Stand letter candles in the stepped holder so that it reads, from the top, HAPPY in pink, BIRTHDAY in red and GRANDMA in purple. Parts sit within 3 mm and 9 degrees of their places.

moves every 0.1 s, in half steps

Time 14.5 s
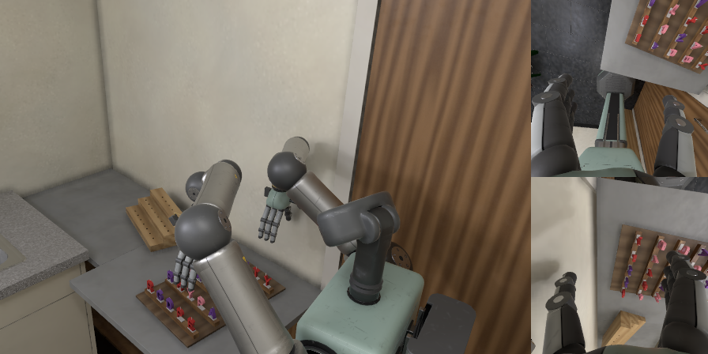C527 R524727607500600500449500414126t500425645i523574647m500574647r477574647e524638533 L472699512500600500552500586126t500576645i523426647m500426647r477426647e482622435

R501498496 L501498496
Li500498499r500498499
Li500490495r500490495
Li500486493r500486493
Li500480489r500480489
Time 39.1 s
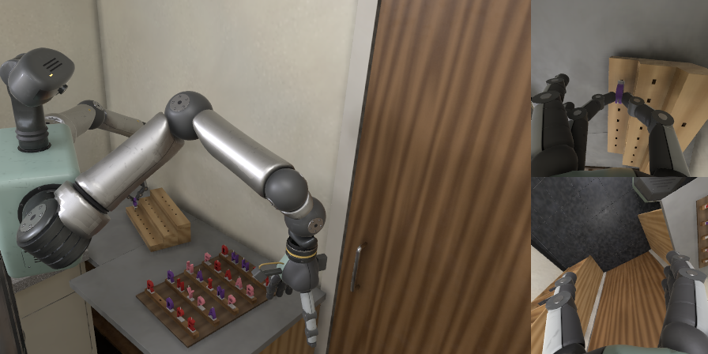C527 R527677448500600500459500591126t500425645i523574647m500574647r477574647e467588490 L380761706493600495586509551005t500511645i523422645m500488646r477422645e360651648

L497506496
L499504496
L499504496
L499502496
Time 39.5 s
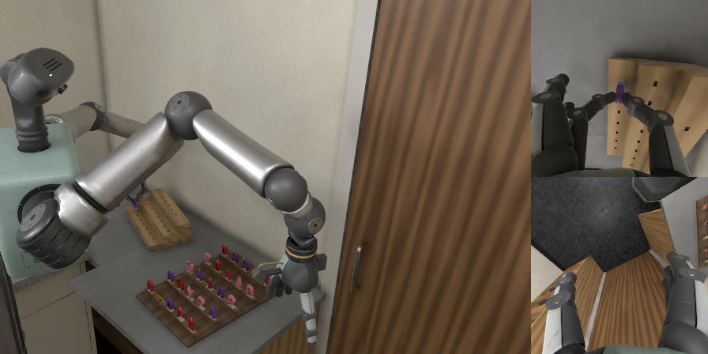C527 R526677448500600500459500591126t500425645i523574647m500574647r477574647e467588490 L380763706493600495586509551005t500511645i523422645m500488646r477422645e361652648

L500502498500500500500
L500504498
L497506496
L497508496
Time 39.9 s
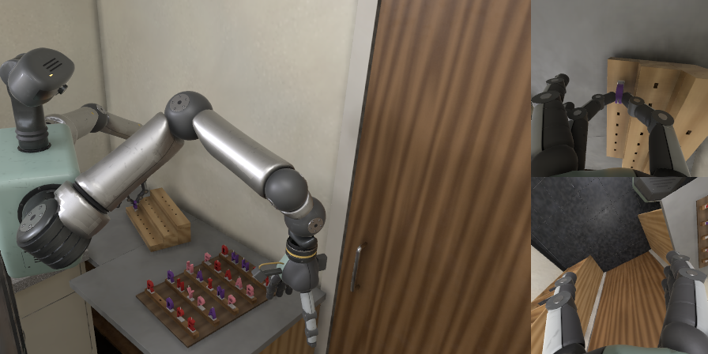C527 R527677448500600500459500591126t500425645i523574647m500574647r477574647e467588490 L380765706493600495586509551005t500511645i523422645m500488646r477422645e362654648

L499506496
L499504496
L497504496
L497502496
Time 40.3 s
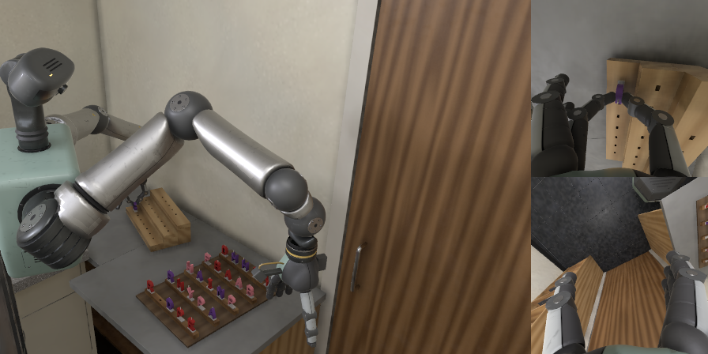C527 R526677448500600500459500591126t500425645i523574647m500574647r477574647e467588490 L380767706493600495586509551005t500511645i523422645m500488646r477422645e363655647

L499500496
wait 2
Lt500494498m500511496
Lt500498499m500504499
Lt500501500m500499500
hold
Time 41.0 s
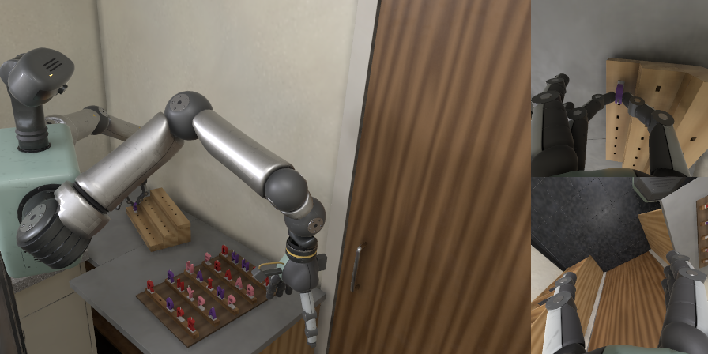C527 R527677448500600500459500591126t500425645i523574647m500574647r477574647e467588490 L380767706493600495586509551007t500512645i523422645m500487646r477422645e363655647

Lt500501500m500499500
Lt500501500
Lt500503500m500497500
Lt500504500m500496500
Li500498499r500498499
Lt500504500i500487493m500499500r500487493
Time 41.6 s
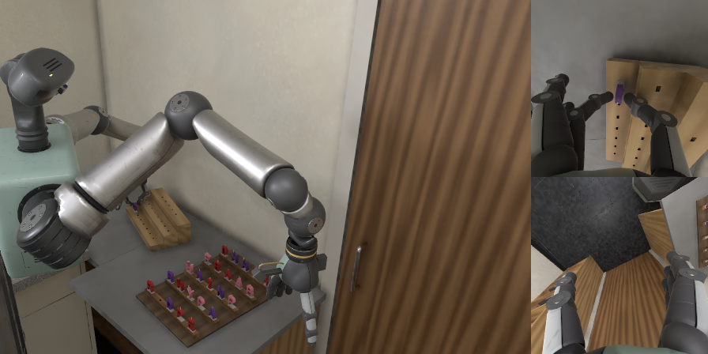C527 R526677448500600500459500591126t500425645i523574647m500574647r477574647e467588490 L380767706493600495586509551015t500516645i523421645m500483646r477421645e363655647

L499494496i500483490r500483490
L499482494i500483489r500483489
L500470490i500487491r500487491
L508462474500498500500i500491493r500491493
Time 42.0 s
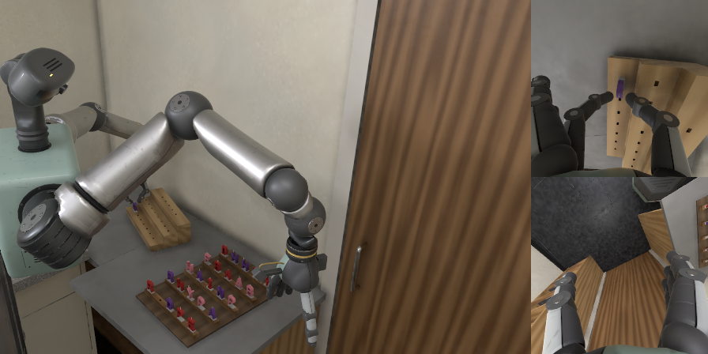C527 R527677448500600500459500591126t500425645i523574647m500574647r477574647e467588490 L380763705493600495586509551017t500518645i523402633m500483646r477402633e361653648

L518462457i500494495r500494495
L528470435500496500500
L536478420500496500500i500497497r500497497
L543482410500494500500
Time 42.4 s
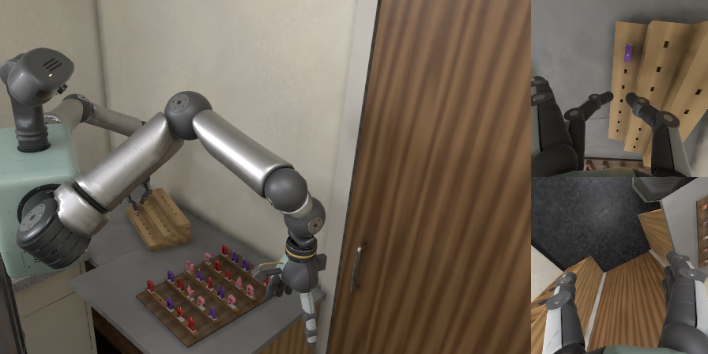C527 R526677448500600500459500591126t500425645i523574647m500574647r477574647e467588490 L387758690493600495584508553017t500518645i523400632m500483646r477400632e350646648

L545488408500494500500
L546492406500494498500i500496496r500497497
L546494404500494498500
L544496402
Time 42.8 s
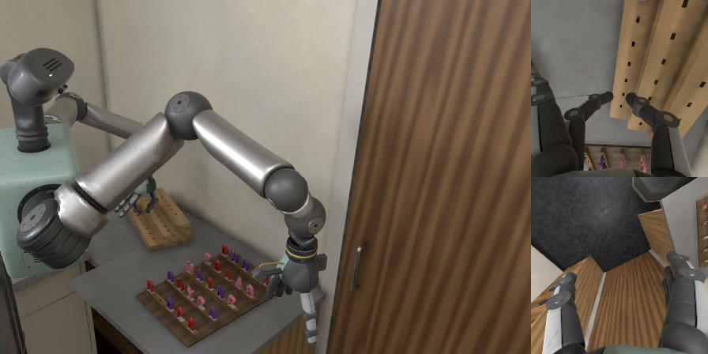C527 R527677448500600500459500591126t500425645i523574647m500574647r477574647e467588490 L398756669494600495582508557017t500518645i523400632m500483646r477401632e345645647

L542498406500496500500r500497498
L546500406500494498500
L546500404500494498500r500496497e533500505
L546498406500494500500r500498498
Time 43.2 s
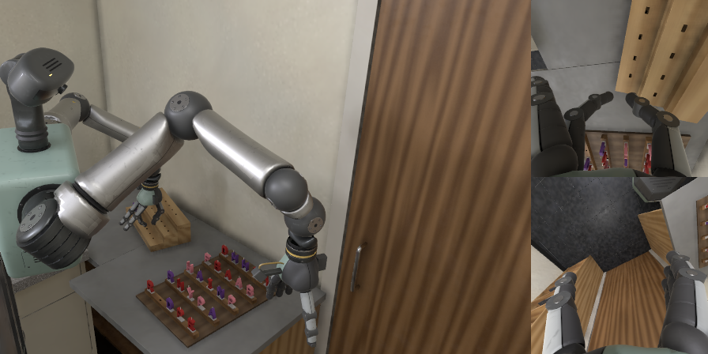C527 R526677448500600500459500591126t500425645i523574647m500574647r477574647e467588490 L408756649495600495579507561017t500518645i523400632m500483646r477397629e348645648

L546498406500494500500
L544500406500496500500
L546498404500496498500r500498498
L544498406500494498500r500497497
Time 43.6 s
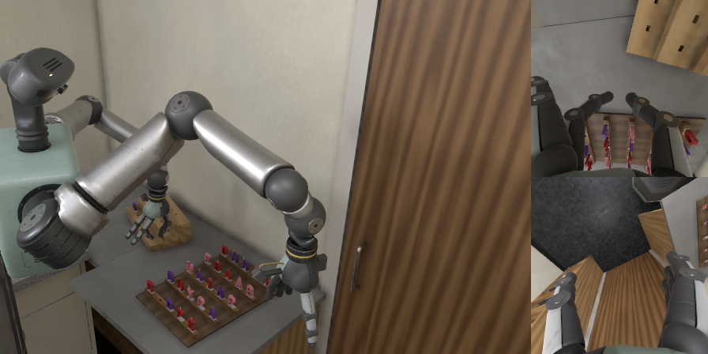C527 R527677448500600500459500591126t500425645i523574647m500574647r477574647e467588490 L418757628495600495577507564017t500518645i523400632m500483646r477400631e359647648

L544500404502494498500e576510494
L544500406502494500500e582510491
L545500410500496500500e581512488
L540504415500496498500
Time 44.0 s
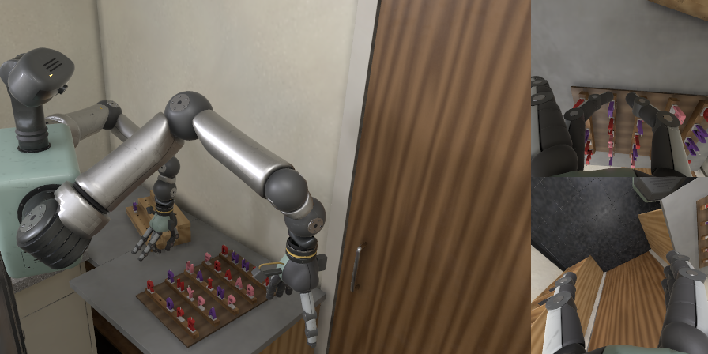C527 R527677448500600500459500591126t500425645i523574647m500574647r477574647e467588490 L428757608495600496574506567017t500518645i523400632m500483646r477400631e376649647

L533504426500496498500
L527504437500496500500
L522506448
L517510463500498498500
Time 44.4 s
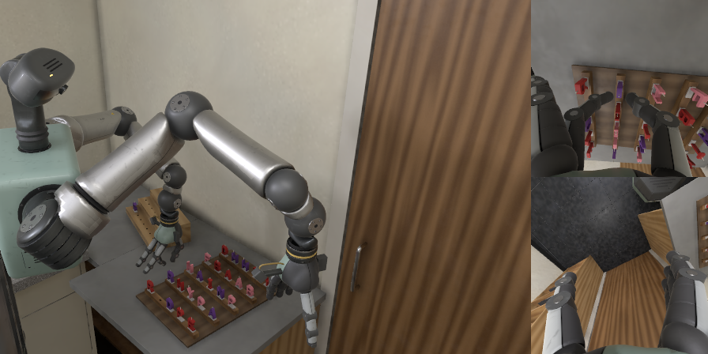C527 R527677447500600500459500591126t500425645i523574647m500574647r477574647e467588490 L434759595496600496572506569017t500518645i523400632m500483646r477400631e388653643

L510512476
L504506489
L499500496500500500500
hold
hold
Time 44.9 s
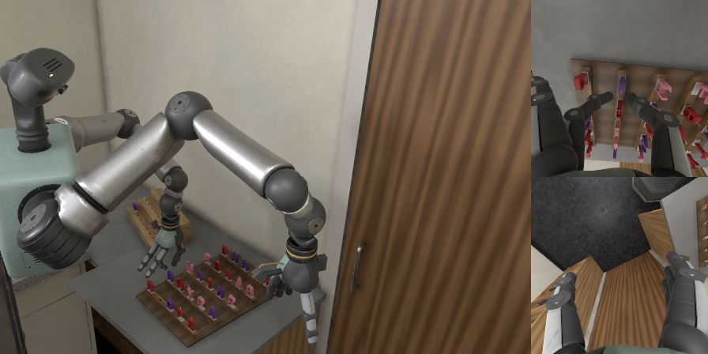C527 R527677447500600500459500591126t500425645i523574647m500574647r477574647e467588490 L435760593496600496572506569017t500518645i523400632m500483646r477400631e391655641

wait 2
L498500500
L498500502
hold
L498500500
hold
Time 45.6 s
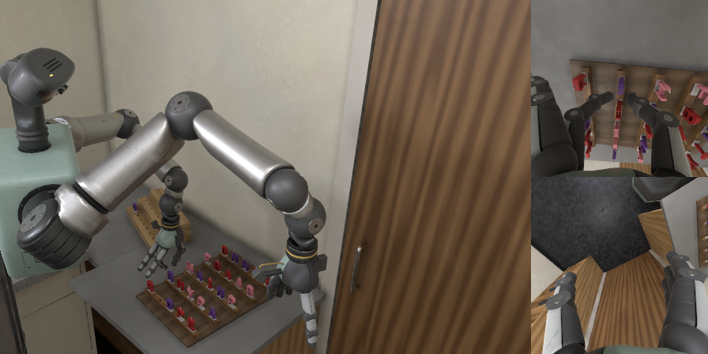C527 R527677447500600500459500591126t500425645i523574647m500574647r477574647e467588490 L435761594496600496572506569017t500518645i523400632m500483646r477400631e391655641

hold
L498498498
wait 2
L500506498
L501514496
L501518496
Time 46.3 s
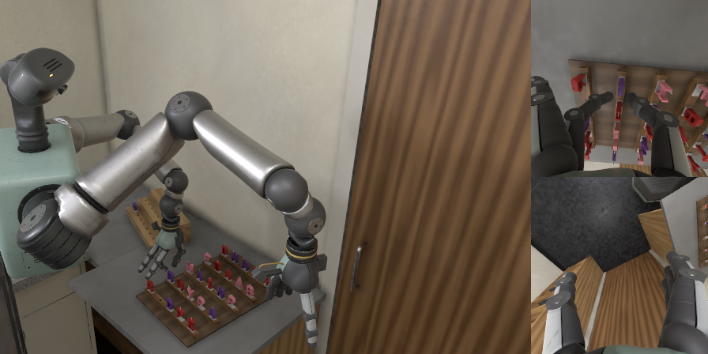C527 R527677447500600500459500591126t500425645i523574647m500574647r477574647e467588490 L435762593496600496572506569017t500518645i523400632m500483646r477400631e391656641

L500520498
L500520498
L498518498
L498512498
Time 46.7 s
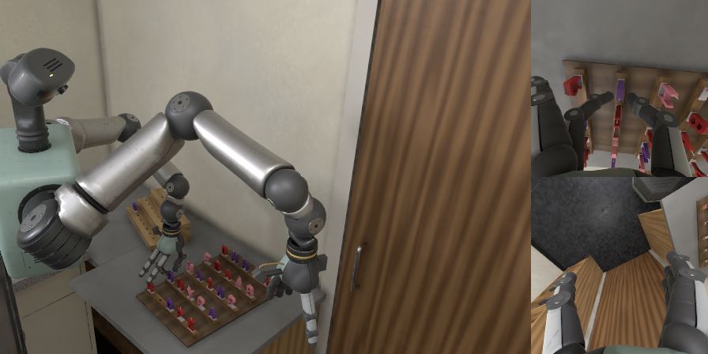C527 R527677447500600500459500591126t500425645i523574647m500574647r477574647e467588490 L436767593496600496572506569017t500518645i523400632m500483646r477400631e392658640

L498508498
hold
hold
hold
Lt500496500i500497497m500503500r500498498
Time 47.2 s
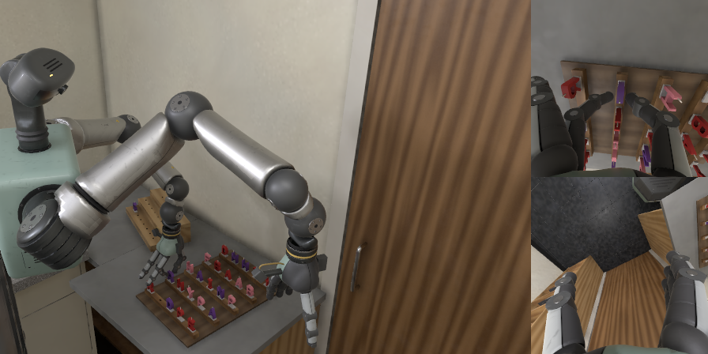C527 R527677447500600500459500591126t500425645i523574647m500574647r477574647e467588490 L436768593496600496572506569017t500518645i523400632m500484646r477400631e392659640

Lt500495500m500505500
Lt500495500
Lt500495500i500497497m500505500
Lt500495500m500505500
Lt500499500m500501500
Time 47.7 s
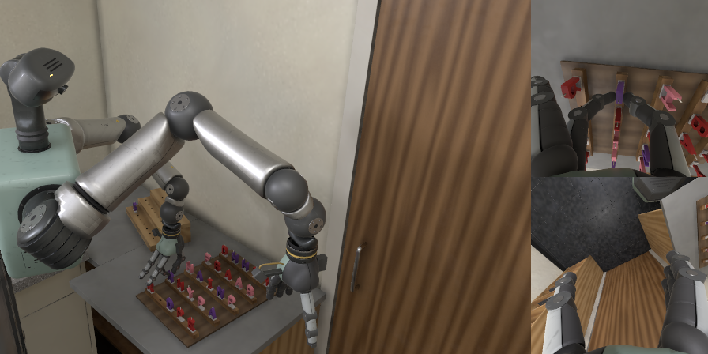C527 R527677447500600500459500591126t500425645i523574647m500574647r477574647e467588490 L436768593496600496572506569007t500513645i523401632m500488647r477400632e392659640

Lt500496498i500497498m500506497r500498498
Lt500493496i500501500m500512494r500501501
Lt500491496i500504503m500515493r500504504
Li500506505r500506505
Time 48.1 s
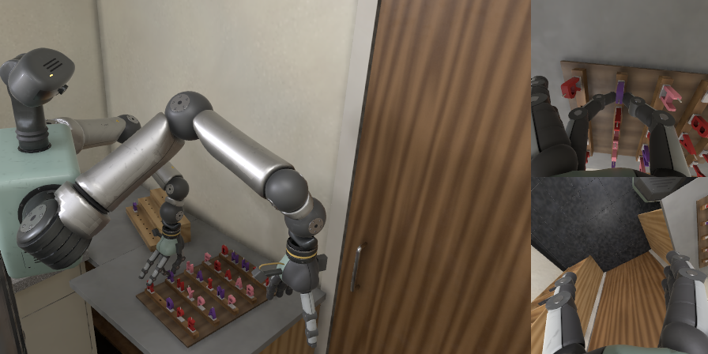C527 R527677447500600500459500591126t500425645i523574647m500574647r477574647e467588490 L436768593496600496572506569005t500512645i523403634m500489646r477403634e392659640

L498492498t500491496i500506505r500507505
L498480498i500507505r500506505e506484501
L498470500i500506504
L497466505i500505503r500504503
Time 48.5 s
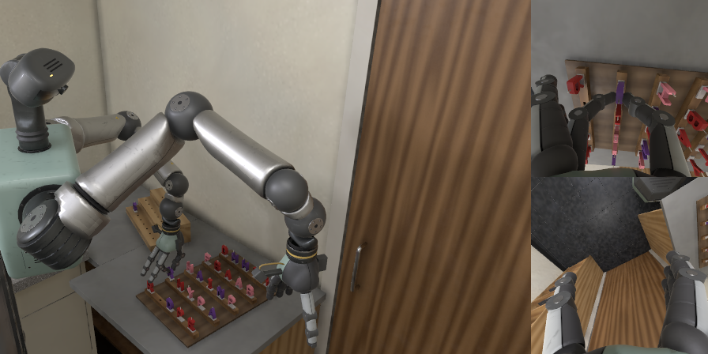C527 R527677447500600500459500591126t500425645i523574647m500574647r477574647e467588490 L435764593496600496572505569005t500512644i523410639m500489646r477410640e392656640

L490470516i500506503r500502501
L481480533500502500500
L473488551500504500500i500506503
L465490564500504502500i500506503
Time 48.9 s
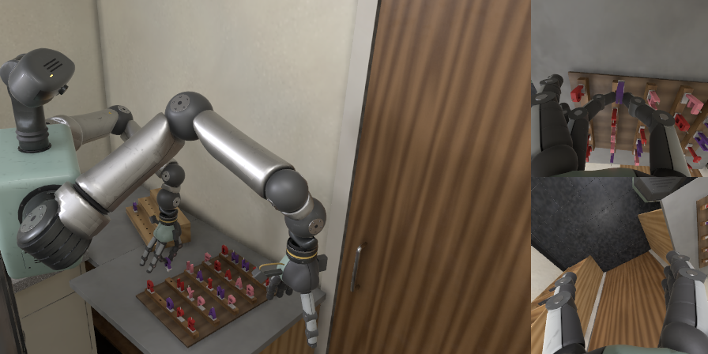C527 R527677447500600500459500591126t500425645i523574647m500574647r477574647e467588490 L431760602496600496573506568005t500512644i523417642m500489646r477415643e385653644

L459490577500506502500
L455492586500506500500i500505502
L452494592500506500500
L452494592500506500500
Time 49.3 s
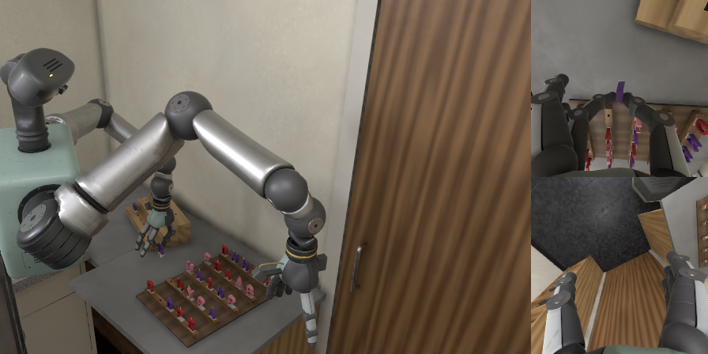C527 R526677448500600500459500591126t500425645i523574647m500574647r477574647e467588490 L422758622496600496576506564005t500512644i523422645m500489646r477416643e368649648

L450494595500506500500e436480506
L452496592500504500500
L452494592500504500500
L452494594500506500500
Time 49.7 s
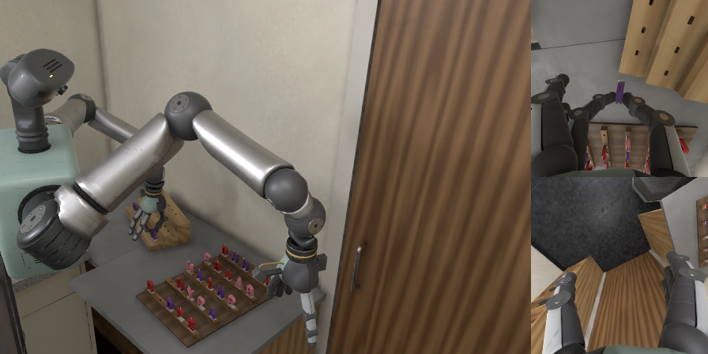C527 R527677448500600500459500591126t500425645i523574647m500574647r477574647e467589490 L411757643496600496579506561005t500512644i523423645m500489646r477416643e353646648

L454496592502506500500
L452496592502506500500
L451494590500506500500
L451494590500506502500
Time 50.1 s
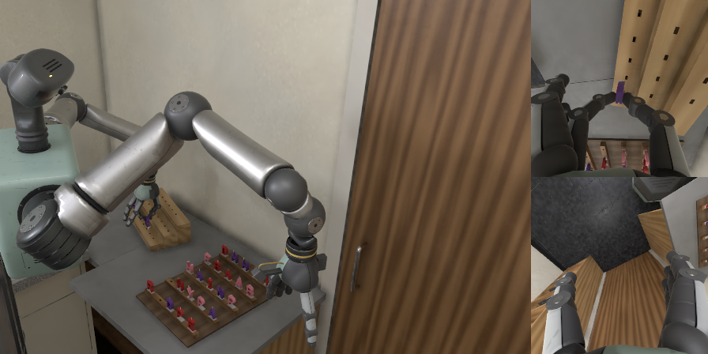C527 R526677448500600500459500591126t500425645i523574647m500574647r477574647e467589490 L401757665496600496582506557005t500512644i523423645m500489646r477416643e345645648

L453496590502506502500
L453498590502506500500
L455498586500506500500e514498502
L459498577500504500500e525498504
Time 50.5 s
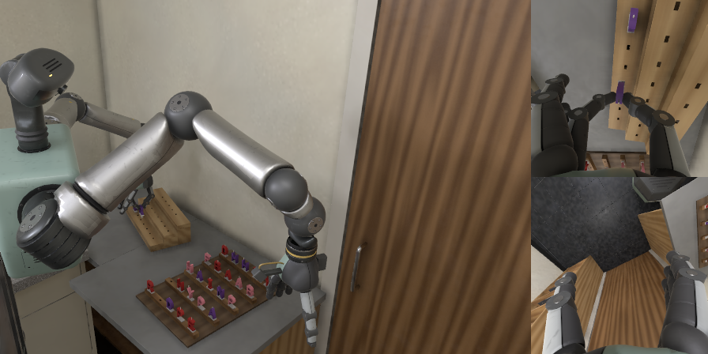C527 R526677448500600500459500591126t500425645i523574647m500574647r477574647e467589490 L391757685495600496584506554005t500512644i523423645m500489646r477416643e345645648

L466498568502504500500
L470502555
L476506542502502500500
L484510529500502500500
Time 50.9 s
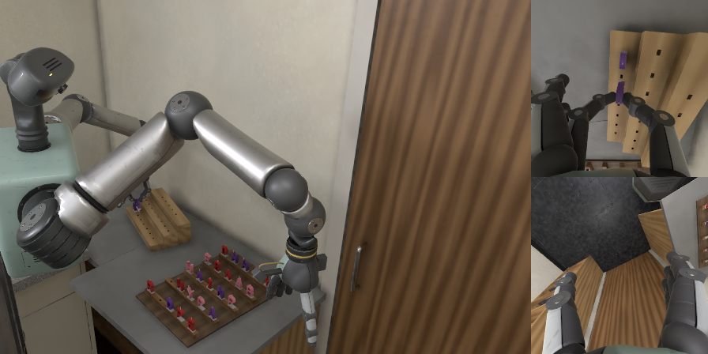C527 R527677448500600500459500591126t500425645i523574647m500574647r477574647e467588490 L385758697496600496585506552005t500512644i523423645m500489646r477416643e349646648

L490508514
hold
hold
L500496498502500500500
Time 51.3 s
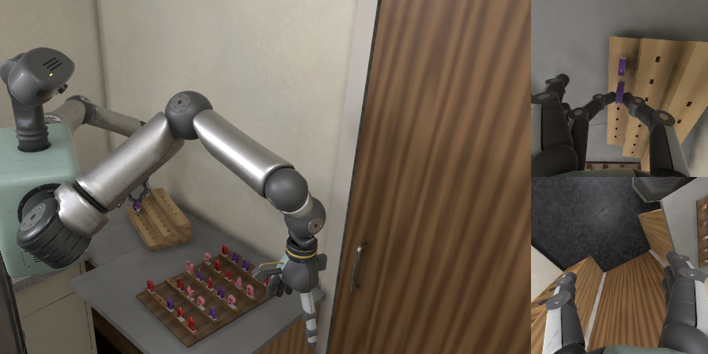C527 R527677448500600500459500591126t500425645i523574647m500574647r477574647e467588490 L384759698495600496586506551005t500512644i523423645m500489646r477416643e351647648

hold
L499498496
hold
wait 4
L499496494
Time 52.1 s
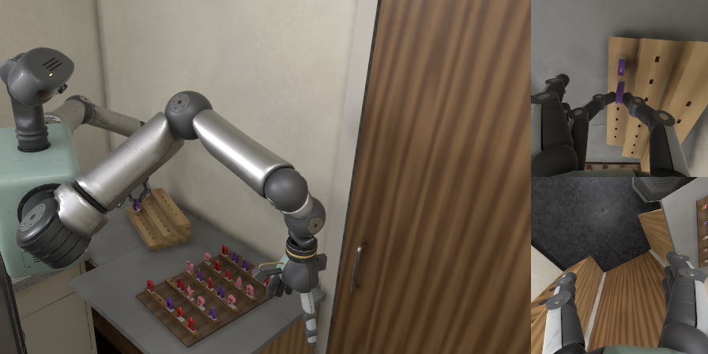C527 R526677448500600500459500591126t500425645i523574647m500574647r477574647e467588490 L384759698495600497586505551005t500512644i523423645m500489646r477416643e351647648

hold
hold
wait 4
L497500496
L497504496498500500500
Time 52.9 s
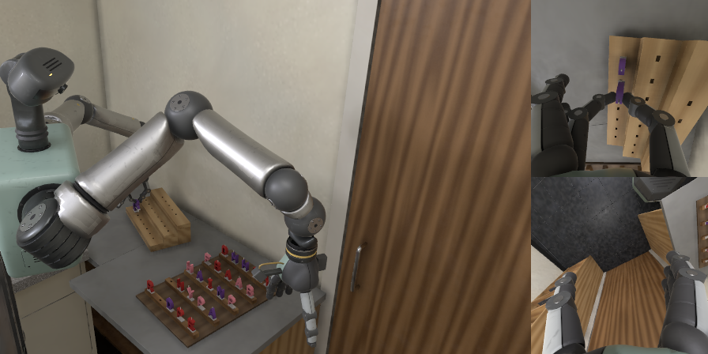C527 R526677448500600500459500591126t500425645i523574647m500574647r477574647e467588490 L384760698495600497586506551005t500512644i523423645m500489646r477416643e351647648

L499506494498500502500
L499506494498500502500
L499506496
L499508496
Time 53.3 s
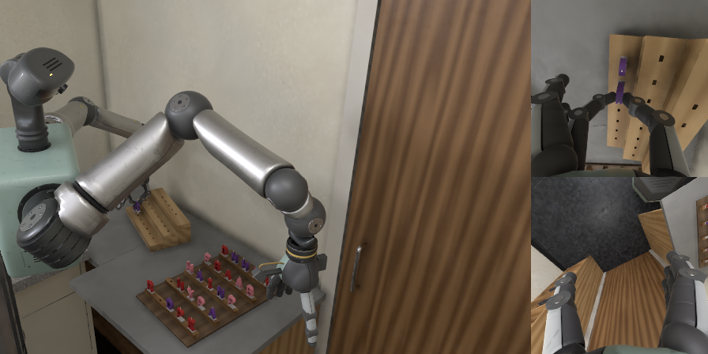C527 R527677448500600500459500591126t500425645i523574647m500574647r477574647e467588490 L384762697494600495585507551005t500512644i523423645m500489646r477416643e353648648

L497506496
L497504496
L500504498
L500502498
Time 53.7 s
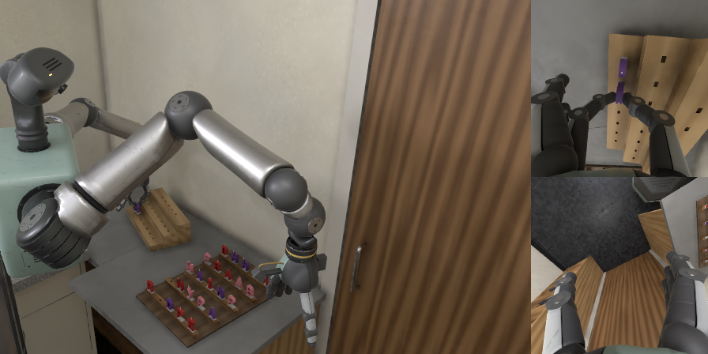C527 R526677448500600500459500591126t500425645i523574647m500574647r477574647e467588490 L384764697494600495586507551005t500512644i523423645m500489646r477416643e354649648

L499502496
L497504496
L497506496
L498508498
